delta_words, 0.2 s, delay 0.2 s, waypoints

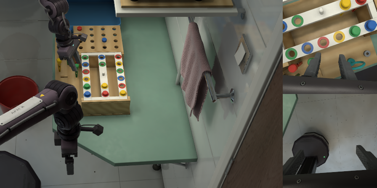R -107 1254 799, 0 100 0, 10 0 -99, 110. L -143 1434 1370, 32 94 -10, -30 0 -95, 37. Base. Camera 2317, 7 76 65, 100 -9 0

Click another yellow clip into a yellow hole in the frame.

R right 0 tipaway 0 L left 63 down 3 away 58 ccw 2 B500500500
